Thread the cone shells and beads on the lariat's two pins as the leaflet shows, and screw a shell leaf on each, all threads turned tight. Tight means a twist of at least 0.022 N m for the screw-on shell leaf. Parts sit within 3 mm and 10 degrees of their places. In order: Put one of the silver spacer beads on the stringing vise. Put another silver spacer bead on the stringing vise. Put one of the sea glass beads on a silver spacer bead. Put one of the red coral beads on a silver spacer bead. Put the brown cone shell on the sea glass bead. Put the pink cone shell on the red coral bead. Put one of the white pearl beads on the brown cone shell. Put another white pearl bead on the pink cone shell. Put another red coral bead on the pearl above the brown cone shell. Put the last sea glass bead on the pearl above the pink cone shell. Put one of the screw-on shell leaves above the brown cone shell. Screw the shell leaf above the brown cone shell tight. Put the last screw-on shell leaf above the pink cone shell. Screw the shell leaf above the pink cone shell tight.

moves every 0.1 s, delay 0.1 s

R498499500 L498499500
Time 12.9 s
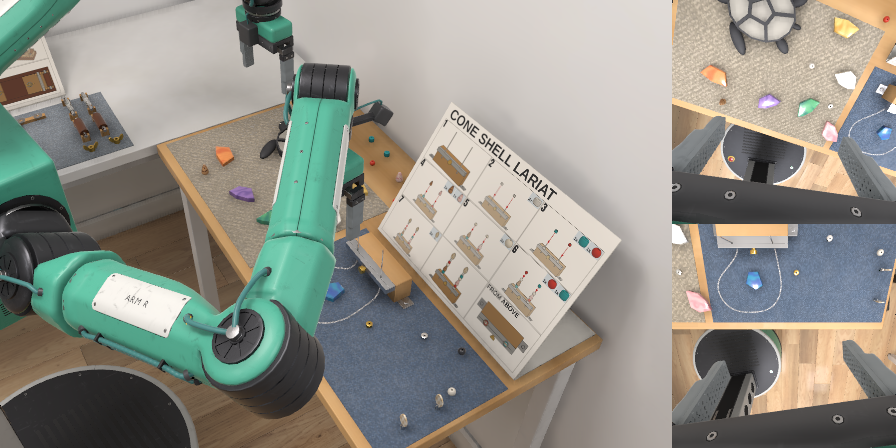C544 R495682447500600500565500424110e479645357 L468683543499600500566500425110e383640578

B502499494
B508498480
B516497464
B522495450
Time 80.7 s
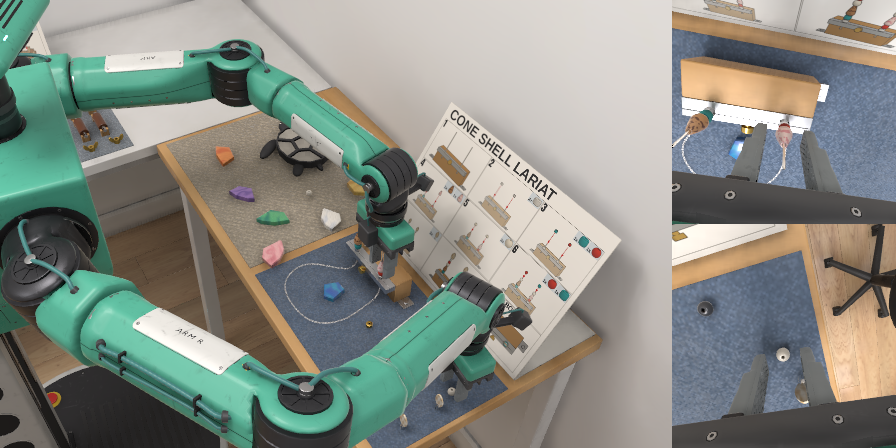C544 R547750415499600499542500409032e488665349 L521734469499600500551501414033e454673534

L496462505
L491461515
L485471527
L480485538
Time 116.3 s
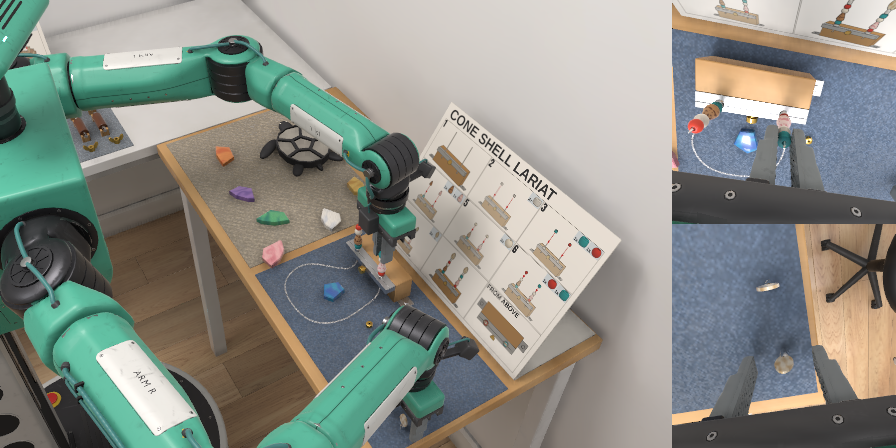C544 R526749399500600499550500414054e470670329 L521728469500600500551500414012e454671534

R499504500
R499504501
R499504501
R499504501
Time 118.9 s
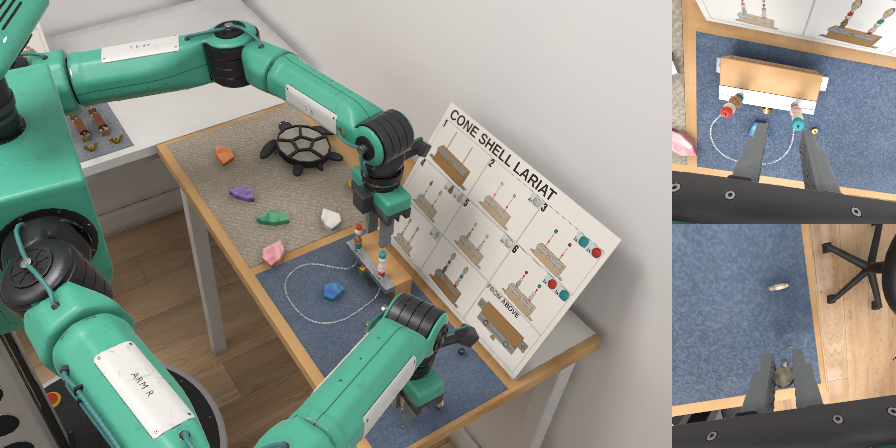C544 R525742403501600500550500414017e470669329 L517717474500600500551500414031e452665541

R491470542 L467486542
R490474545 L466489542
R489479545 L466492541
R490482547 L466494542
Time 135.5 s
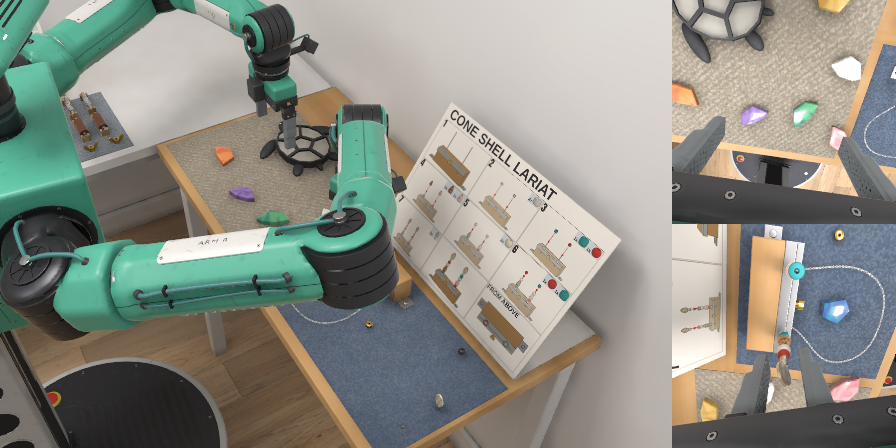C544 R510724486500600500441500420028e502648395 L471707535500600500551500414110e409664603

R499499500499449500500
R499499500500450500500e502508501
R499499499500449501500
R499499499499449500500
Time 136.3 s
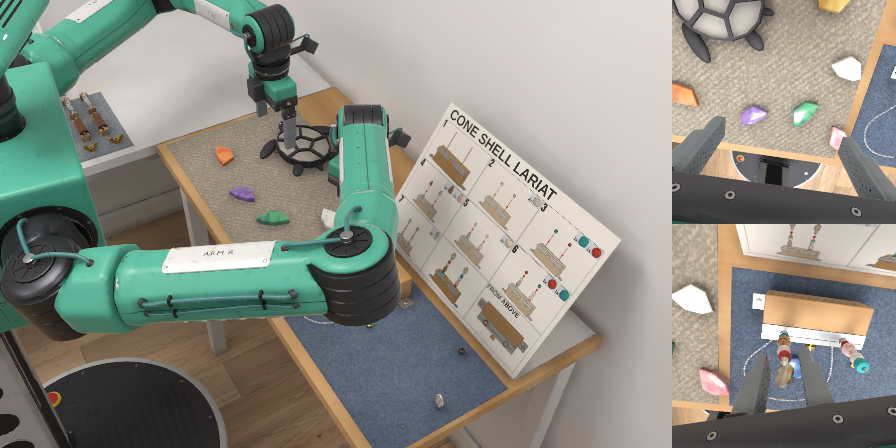C544 R510724486500600500581500441028e503654394 L471707535500600500551500414110e409664603

R499500500499473500500
R499499500500492500500
R499499500
hold
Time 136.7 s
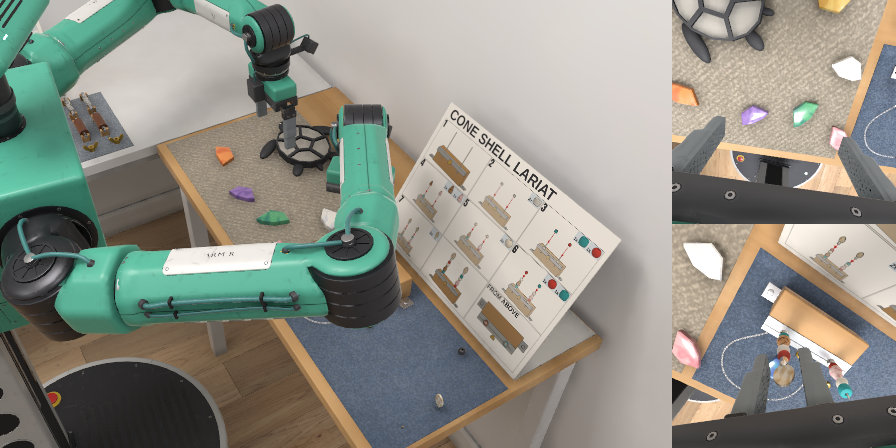C544 R510724486500600500596500471028e504655394 L471707535500600500551500414110e409664603

R499499500500500500472
hold
hold
hold
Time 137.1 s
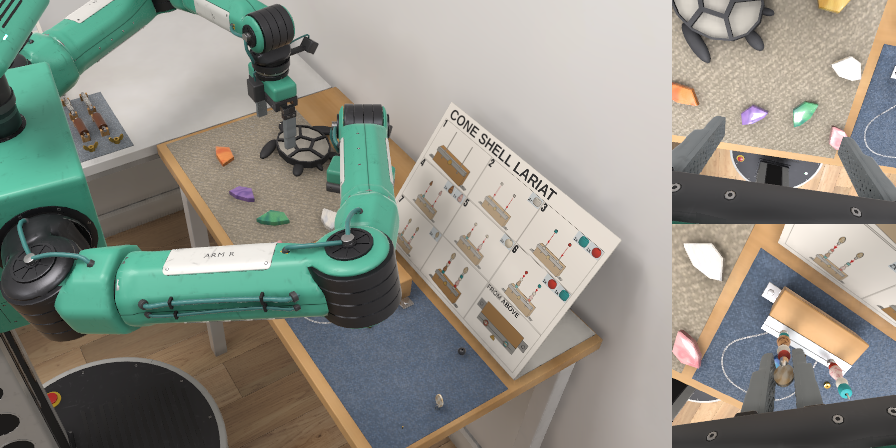C544 R510724486500600500596500471017e504655394 L471707535500600500551500414110e409664603

R499499499500505500500
R499499499500524500500
R499499499500543500500
R499499499500550500500e499494503
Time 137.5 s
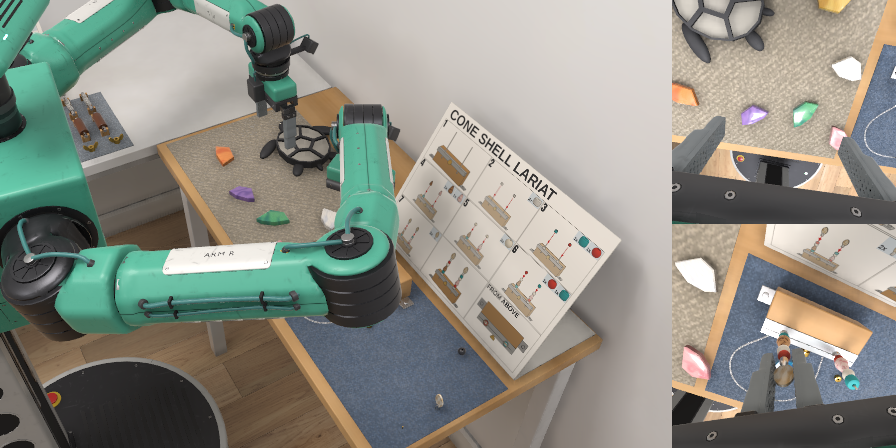C544 R510724486500600500585500448017e504655394 L471707535500600500551500414110e409664603

R499499500501551499500
R499499500501550499500
R499499500501550500500e499495503
R498499500500551500500
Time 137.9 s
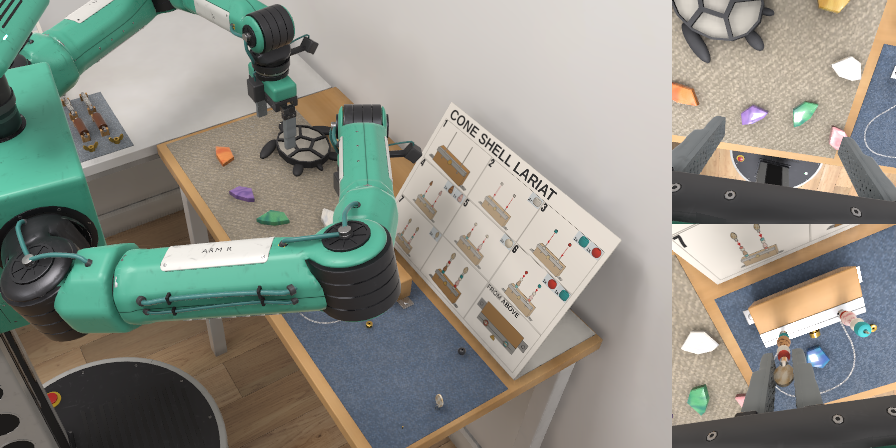C544 R510724486500600500524500403017e503653394 L471707535500600500551500414110e409664603

R498499500500551500500
R499499500501550500500e498492502
R499499500501550499500
R499499500500551499500
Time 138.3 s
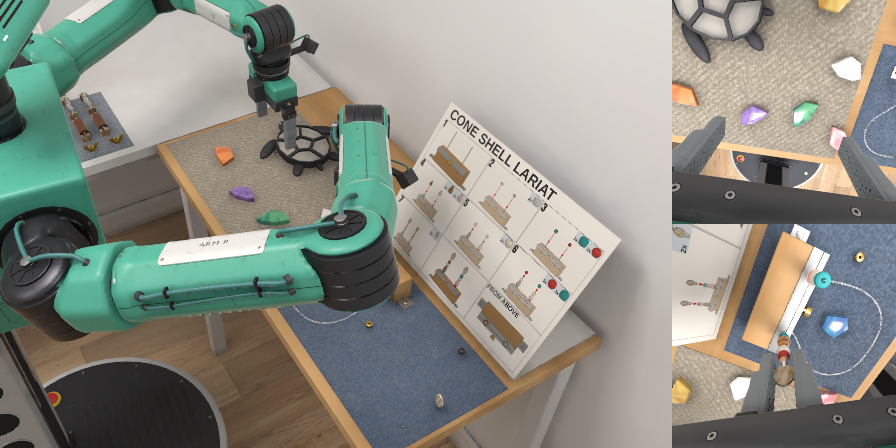C544 R510724485500600500448500414017e502649395 L471707535500600500551500414110e409664603

R499499500501551500500
R499499500501551499500e498492503
R499499500500551499500
R499499500500551499500
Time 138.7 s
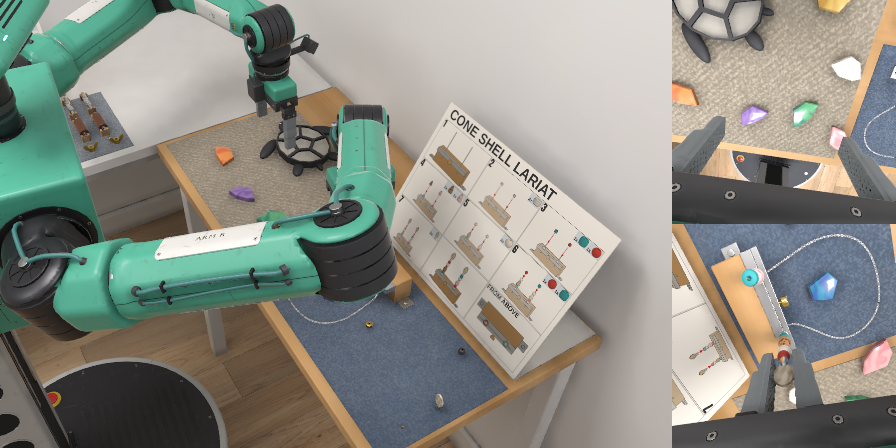C544 R510724485500600499403500476017e501646396 L471707535500600500551500414110e409664603

R499499500501551499500e498493504
R499499500501551499500
R499499500500551499500e497490506
R499499500500551500500
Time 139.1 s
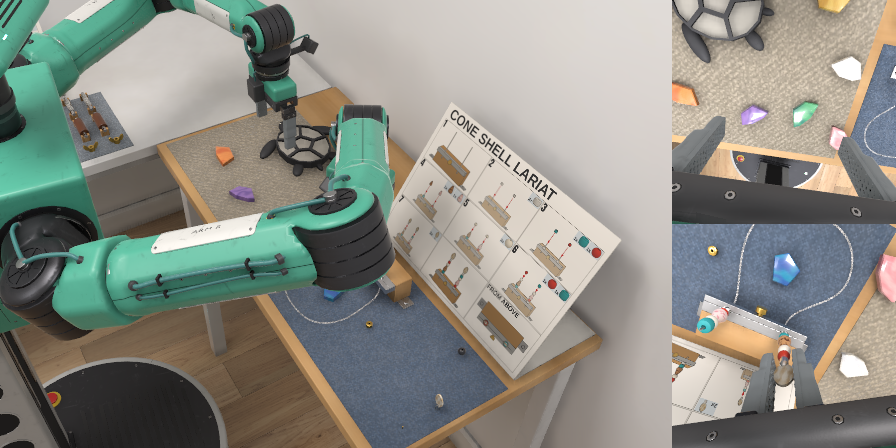C544 R510724485500600500414500552017e500642396 L471707535500600500551500414110e409664603

R500499500500551500500e496489507
R500499500500550499500
R500499500500551499500
R500499500500551499500
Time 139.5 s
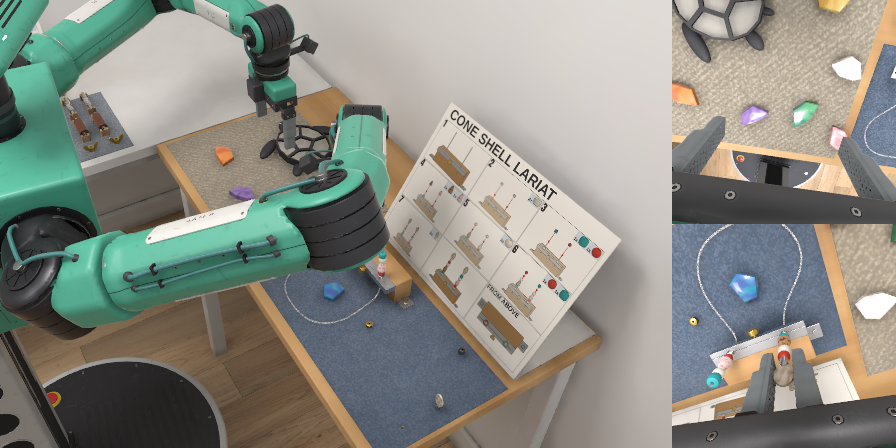C544 R510724485500600500476500597017e498637399 L470707535500600500551500414110e409664603

R500499500500546499500e496490508
R500499500500526500500
R500499500500508500500
hold
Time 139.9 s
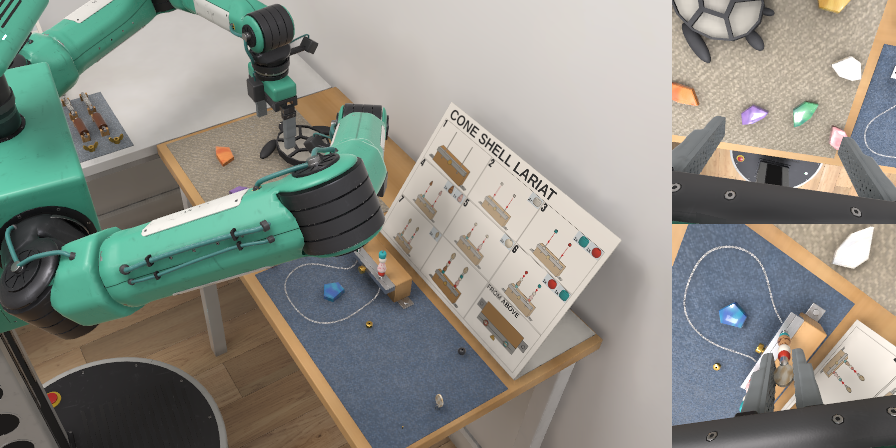C544 R510724485500600499529501596017e497633401 L471707535500600500551500414110e409664603

hold
R500499500500499500511
hold
hold
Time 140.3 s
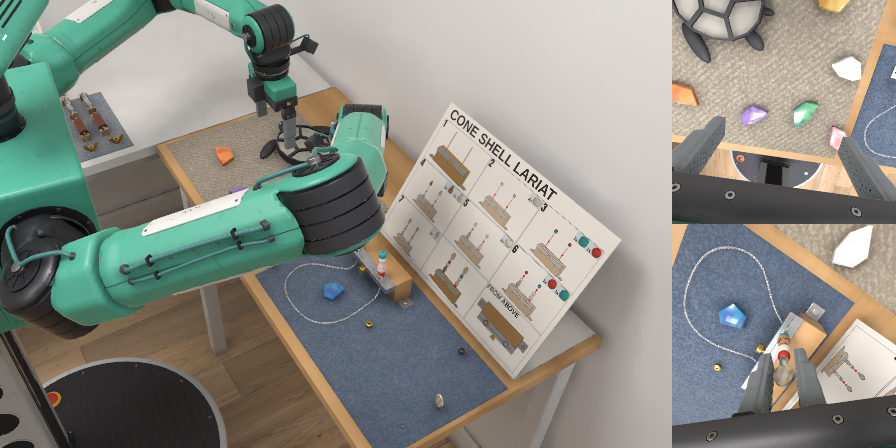C544 R510724486500600499529501596028e497633401 L471707535500600500551500414110e409664603

hold
R498499499501495499500
R498499499500476500500
R499499499500458500500e505511498
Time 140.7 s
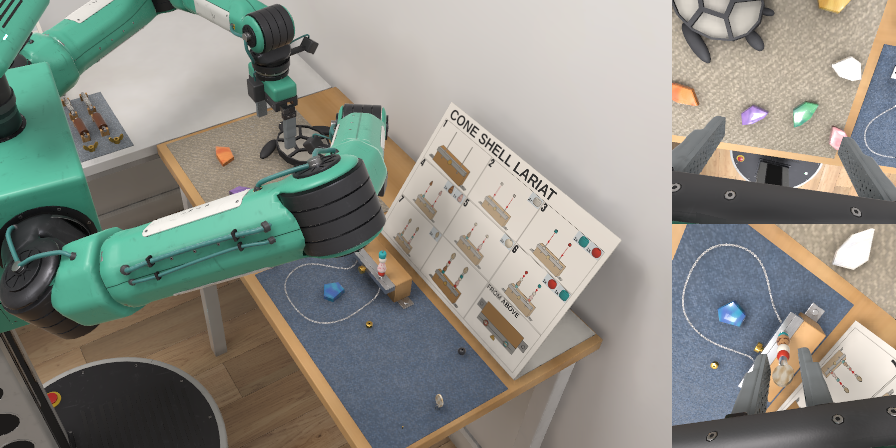C544 R510724486500600500521500598028e497633400 L471707535500600500551500414110e409664603

R500500500500451500500
R499499499499449500500
R499499499500449500500
R499500499500449500500e504511498
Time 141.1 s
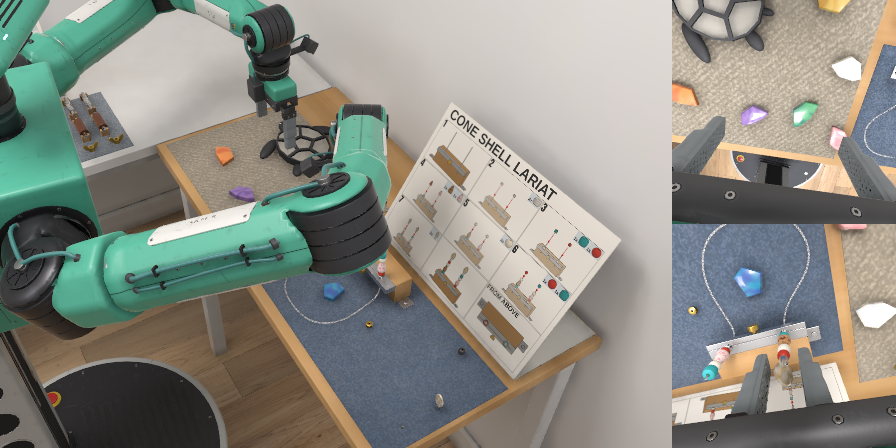C544 R510724486500600499448501585028e499638398 L471707535500600500551500414110e409664603

R499499500500449500500
R499499500499450500500
R499499500499449500500
R499500499500449500500e503510499
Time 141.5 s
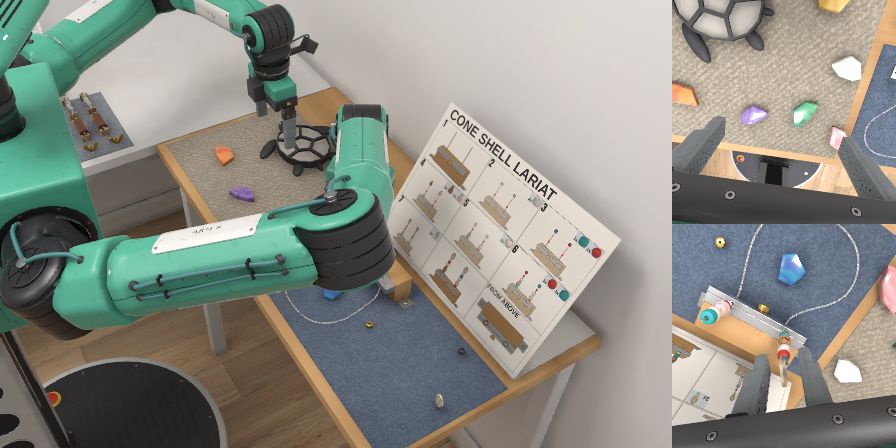C544 R510724486500600499403500524028e500642397 L471707535500600500551500414110e409664603

R499500499500450501500
R499499500500449500500
R499499500500449500500e503509500
R499499499499449500500
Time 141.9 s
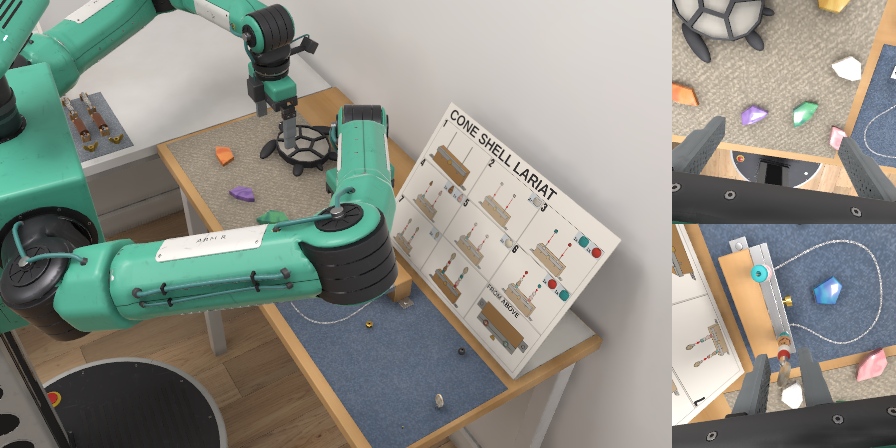C544 R510724486500600500414500448028e502647395 L471707535500600500551500414110e409664603

R499499499499449500500
R499499500500449500500e502508500
R499499500500449500500
R499499500499450500500
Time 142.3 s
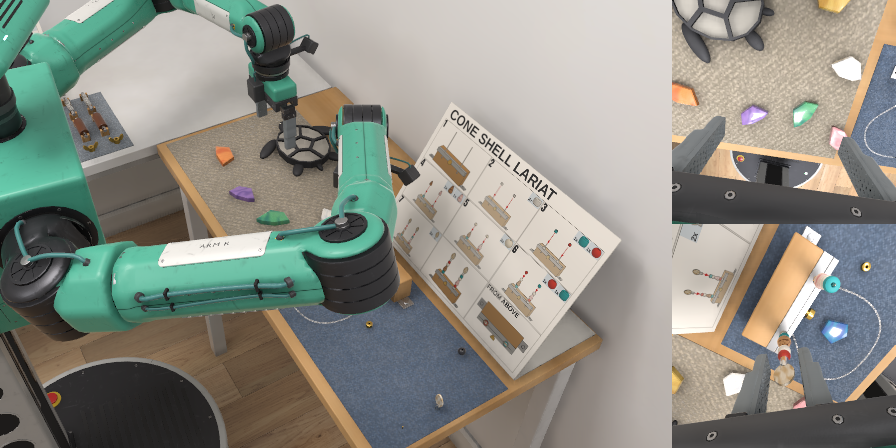C544 R510724486500600500477500403028e502650394 L471707535500600500551500414110e409664603

R499500499499450501500e502507501
R499500499500449501500
R499499500500449500500
R499499500500449500500e502507503
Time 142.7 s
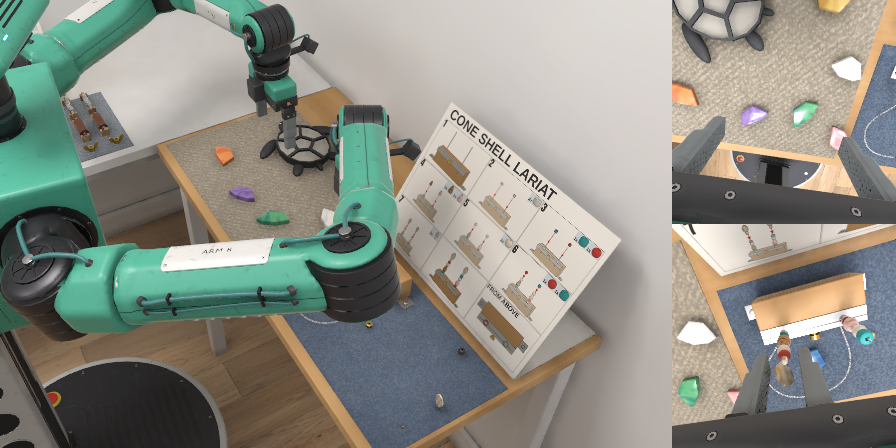C544 R510724486500600500552500415028e503653394 L471707535500600500551500414110e409664603

R499499500499450500500
R499499499500454500500
R499500499500473500500
hold
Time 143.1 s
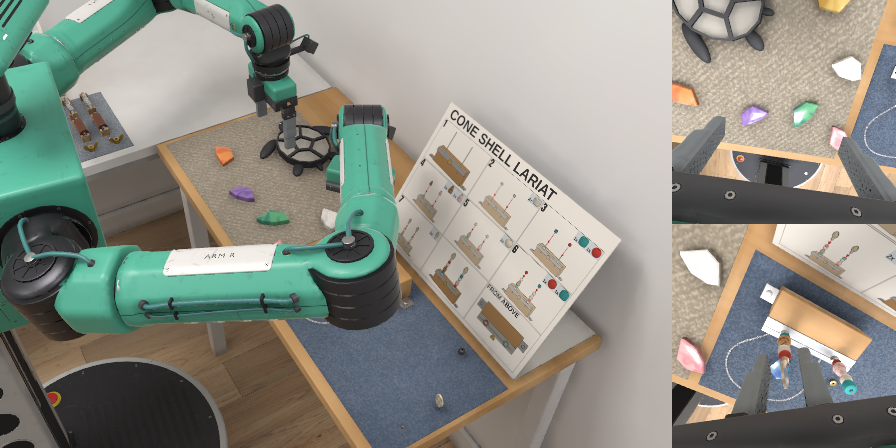C544 R510724485500600500595500468028e504656393 L471707535500600500551500414110e409664603

hold
R499498500500500500472
hold
hold
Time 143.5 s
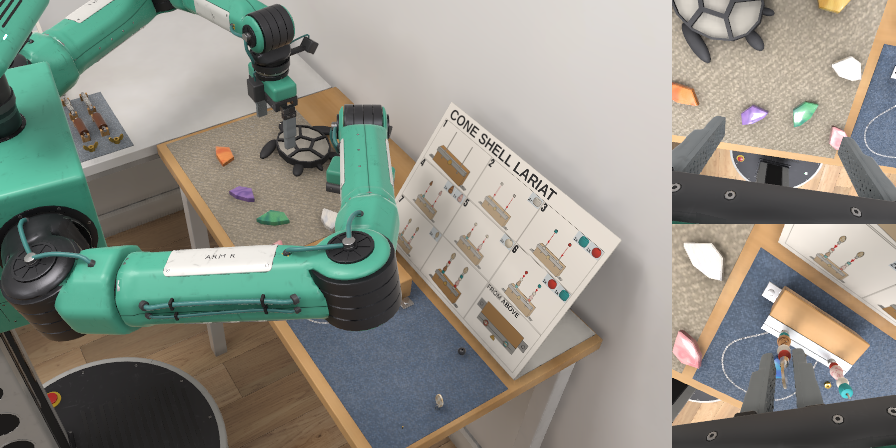C544 R510724486500600500596500471008e504656393 L471707535500600500551500414110e409664603

hold
hold
R499499500500514499500e500498503
R499499500500535499500
R499499500500547500500e499494502
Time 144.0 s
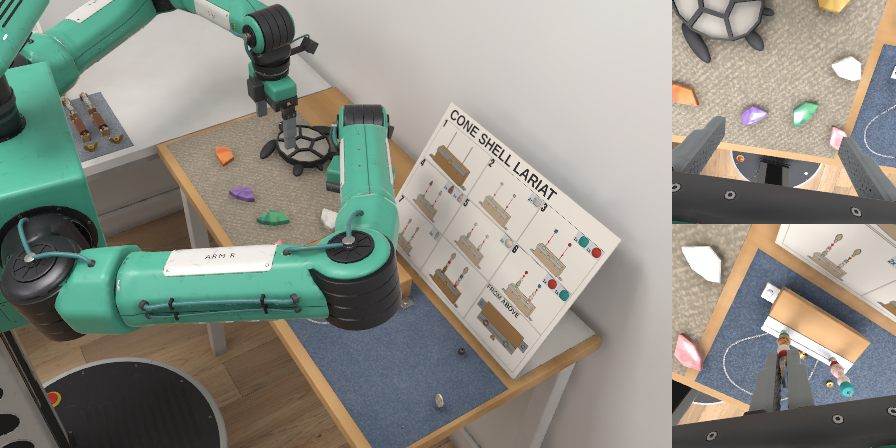C544 R510724486500600500593500462007e504656394 L471707535500600500551500414110e409664603

R499499500501550500500
R499499500501550499500
R499499500501551500500e499494503
R499499500500551500500
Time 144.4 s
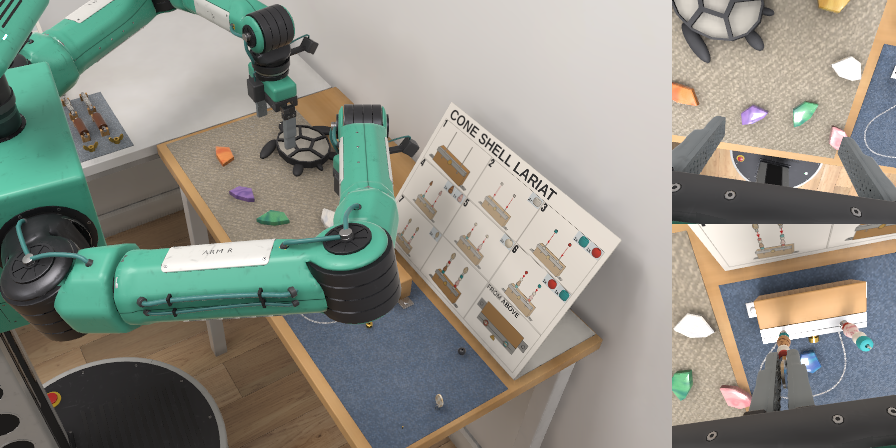C544 R510724486500600500542500409007e503653394 L471707535500600500551500414110e409664603

R499499500500551499500
R499499500501551499500e498493502
R499499500501551500500
R499499500501551500500
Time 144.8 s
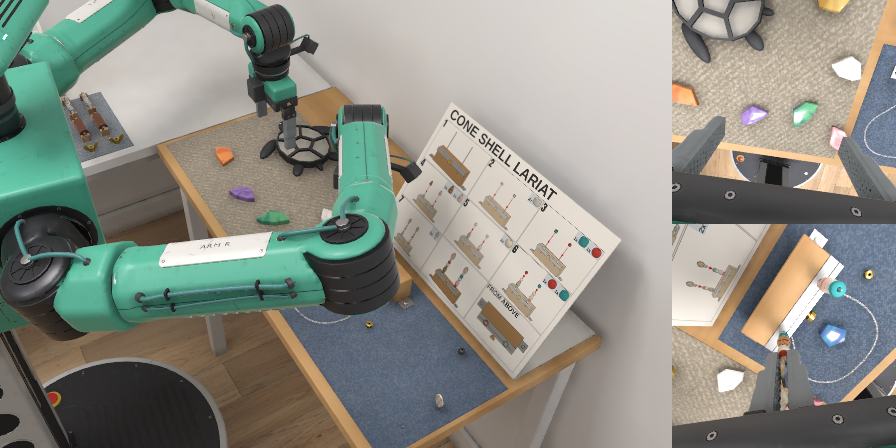C544 R510724485500600500466500406007e502650395 L471707535500600500551500414110e409664603

R499499500501551499500e498492503
R499499500500551499500
R499499500500551500500
R499499500501551500500
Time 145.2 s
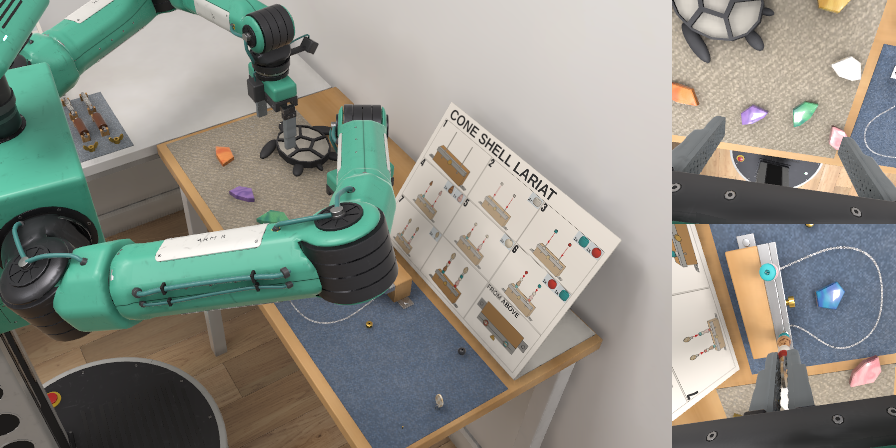C544 R510724485500600499409500458007e501646396 L471707535500600500551500414110e409664603

R499499500501551499500e498492504
R499499500500551499500
R499499500500551500500e497490505
R499499500501551500500
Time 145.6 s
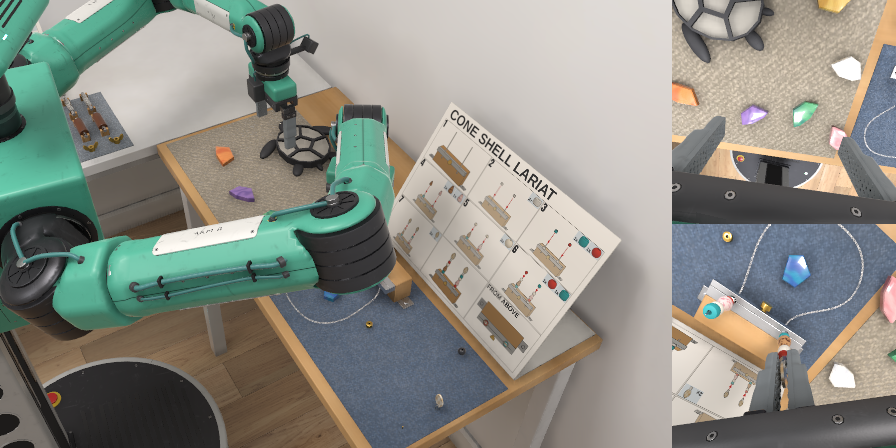C544 R510724485500600499406500534007e500643397 L471707535500600500551500414110e409664603

R499499500501551499500
R499499500500550499500e497491507
R499499500500551500500
R499499500500551500500e495488507
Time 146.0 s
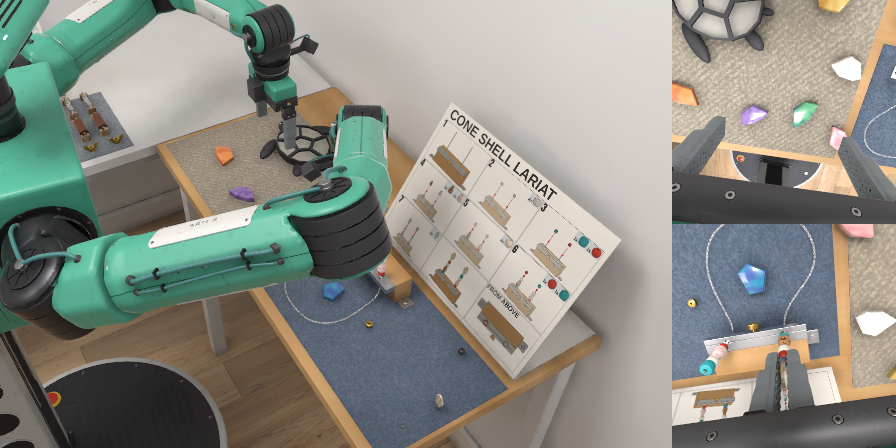C544 R510724485500600500458500591007e499638398 L471707535500600500551500414110e409664603

R499499500500551499500
R500499500500537499500
R500499500500516500500
hold
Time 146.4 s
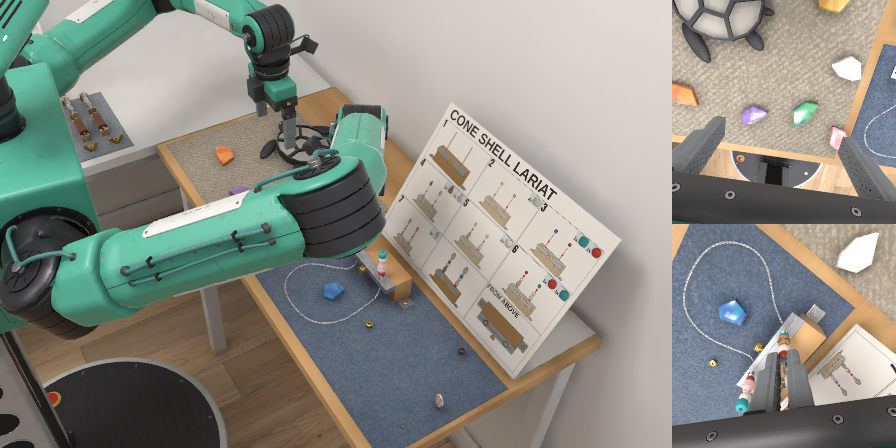C544 R510724485500600499526500597007e497633400 L471707535500600500551500414110e409664603

hold
R499499500500499499521
hold
hold
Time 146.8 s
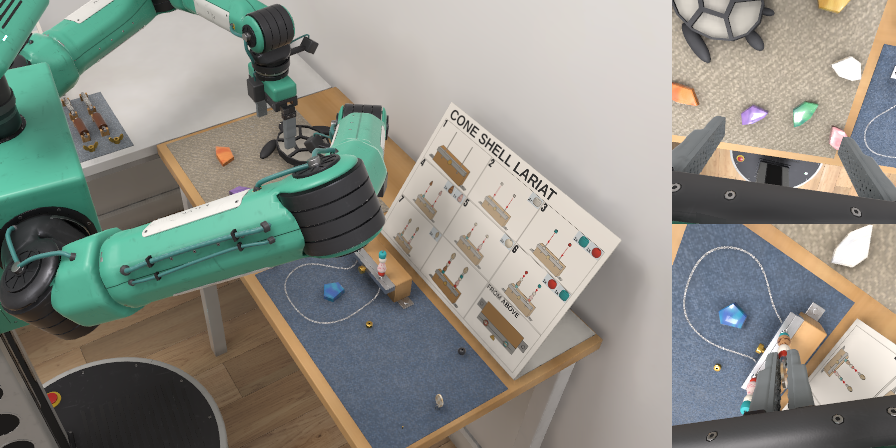C544 R510724486500600499529501596013e497633401 L471707535500600500551500414110e409664603

hold
R499499499500495500500
R499499499500476501500
R499499499500458501500
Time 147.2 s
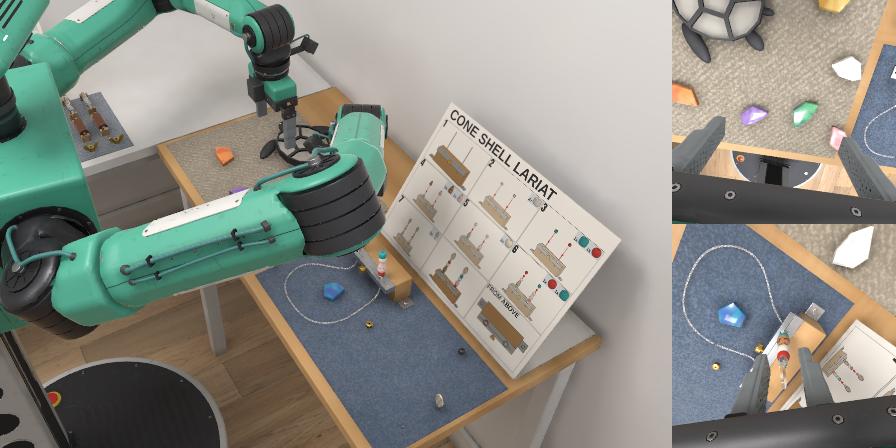C544 R510724486500600499526501597028e497633400 L471707535500600500551500414110e409664603

R500500499500451500500e505511497
R499500500500449500500
R499499500500449500500
R499499499500450500500
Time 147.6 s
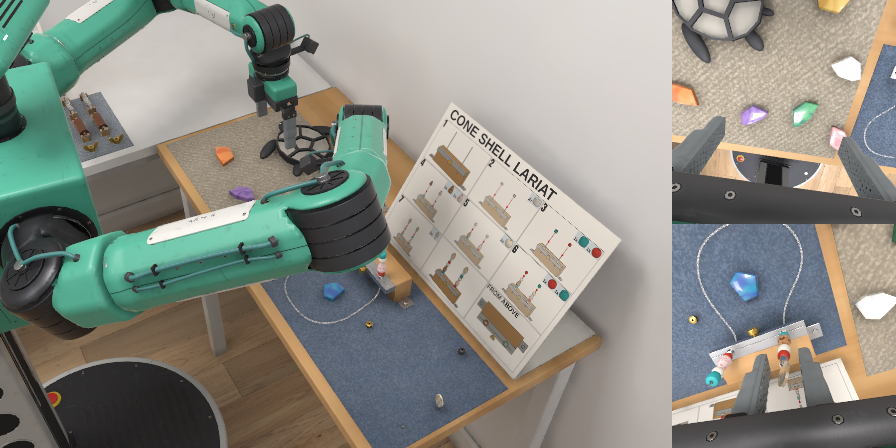C544 R510724486500600500457500590028e499638398 L471707535500600500551500414110e409664603

R499499499500449500500e504511498
R499500499500449500500
R499499500500449500500
R499499500499449500500e503509500
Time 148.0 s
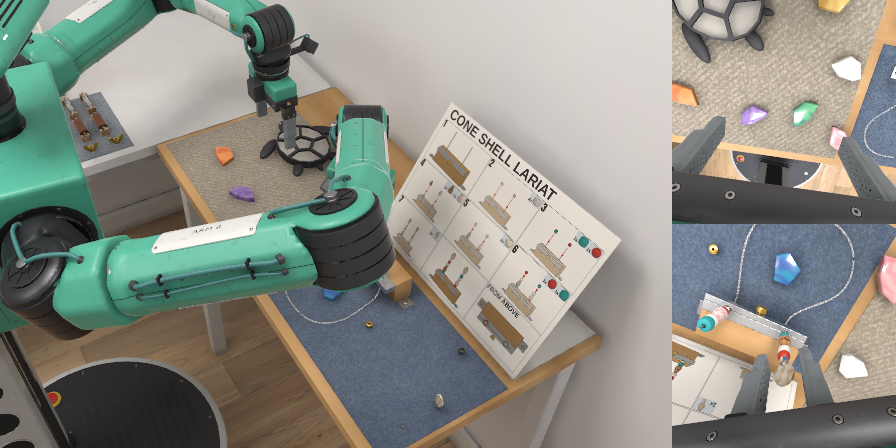C544 R510724485500600500406500533028e500643396 L471707535500600500551500414110e409664603

R499499500499450500500
R499499500500450500500
R500500499500449500500e503510499
R499499499500449500500
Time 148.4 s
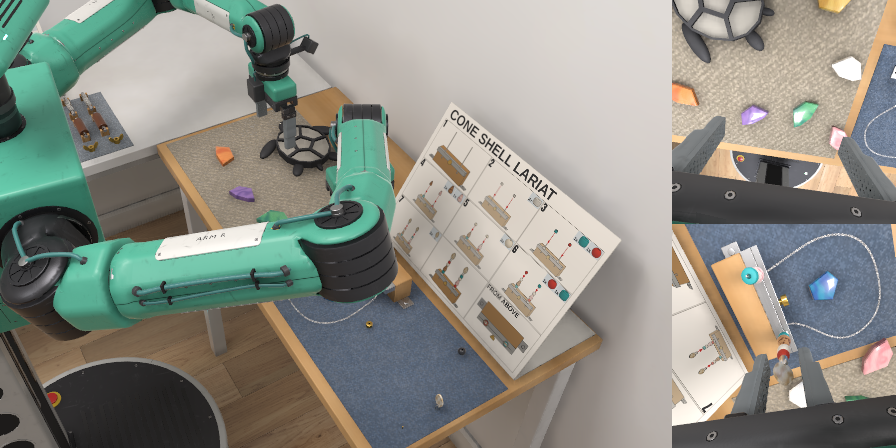C544 R510724486500600500410500457028e502647395 L471707535500600500551500414110e409664603

R498499499499449500500
R499499500499449500500e502508501
R500500500500449501500
R499499500500449501500e502507501
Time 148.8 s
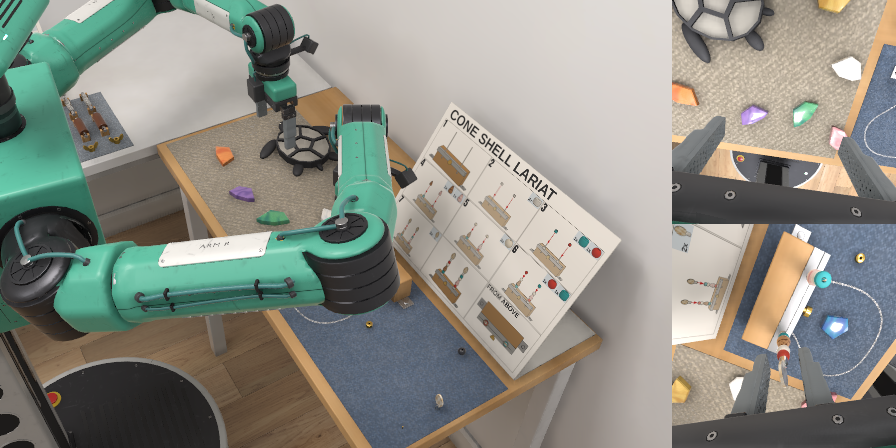C544 R510724486501600500467500406028e502650394 L471707535500600500551500414110e409664603

R499499499499449500500
R499499500500449500500
R499500500500450500500e502508501
R499500499499449500500
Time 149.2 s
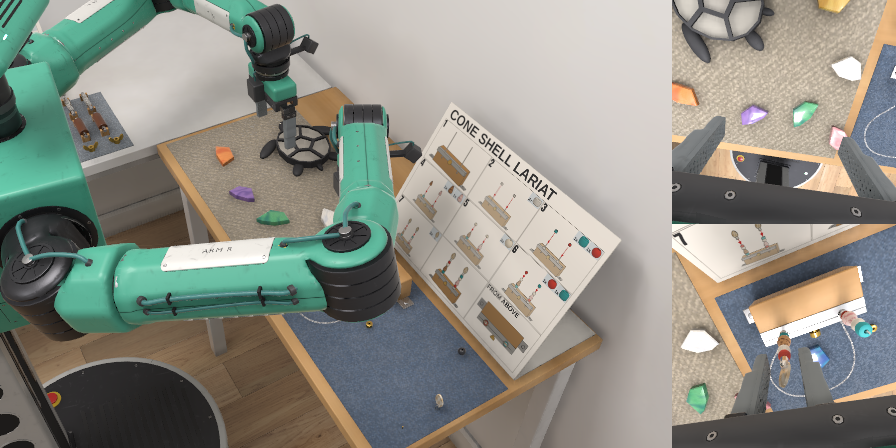C544 R510724486500600500543500410028e503654394 L471707535500600500551500414110e409664603

R499499499500449500500
R499499500500455500500e501505501
R499499500500473500500
hold
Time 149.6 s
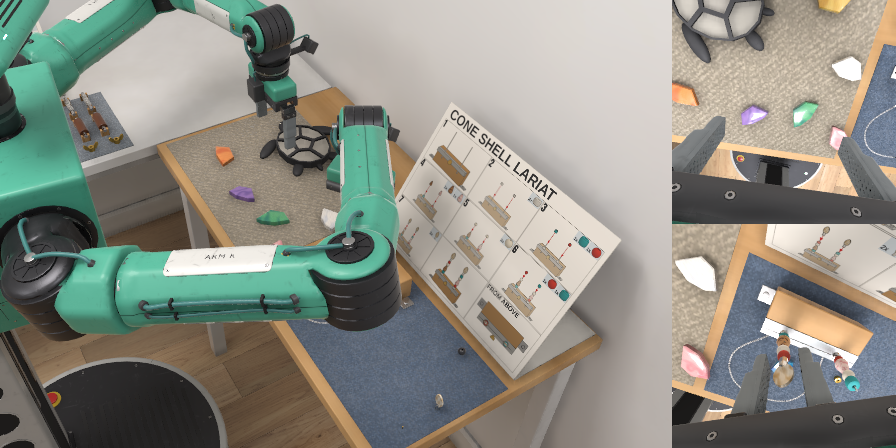C544 R510725485500600500593500464028e504656393 L471707535500600500551500414110e409664603

R499499499
hold
R499499499500500499472
R499499500
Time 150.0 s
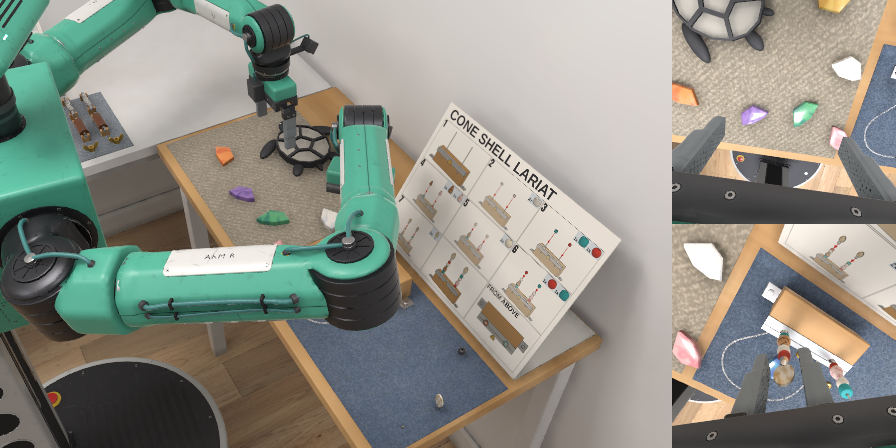C544 R510724485500600500596500471028e504656393 L471707535500600500551500414110e409664603

R499499500500500500500
hold
R499499500500504500500
R499499500500519500500
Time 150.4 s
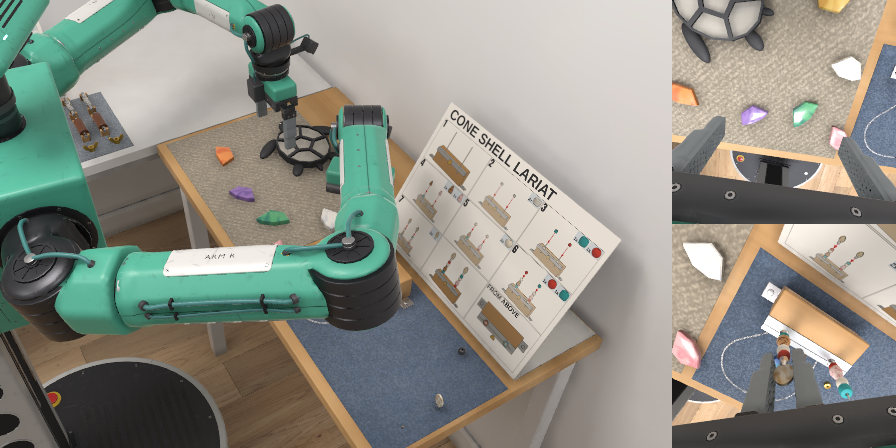C544 R510724485500600500595500470017e504656393 L471707535500600500551500414110e409664603

R499499500500533500500
R499499500500537500500e499494502
R499499500500535500500
R499499500500528500500
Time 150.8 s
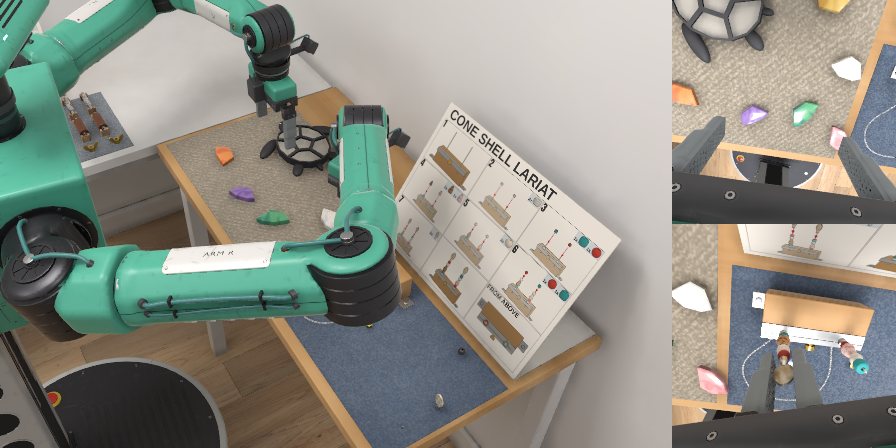C544 R510724485500600500571500430017e503654394 L471707535500600500551500414110e409664603

R499499500500522500500
R499499500500517500500
R499499500500511499500
R499499500500506499500
